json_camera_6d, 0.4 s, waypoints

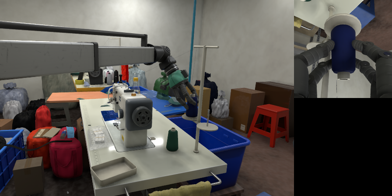R 188 22 903, 50 86 -9, 49 -19 85, 26, tips 19 -20 147, 18 22 147, -18 21 146, -18 -19 146. Camera 427, 3 -97 -24
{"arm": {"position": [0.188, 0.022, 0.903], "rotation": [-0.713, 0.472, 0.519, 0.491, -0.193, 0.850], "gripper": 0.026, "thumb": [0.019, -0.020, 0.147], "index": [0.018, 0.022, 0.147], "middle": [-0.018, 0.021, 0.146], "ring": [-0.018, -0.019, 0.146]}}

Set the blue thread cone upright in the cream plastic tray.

{"arm": {"position": [0.189, -0.006, 0.896], "rotation": [-0.711, 0.476, 0.518, 0.491, -0.193, 0.850], "gripper": 0.011, "thumb": [0.018, -0.003, 0.140], "index": [0.018, -0.003, 0.137], "middle": [-0.018, -0.002, 0.137], "ring": [-0.018, 0.002, 0.137]}}
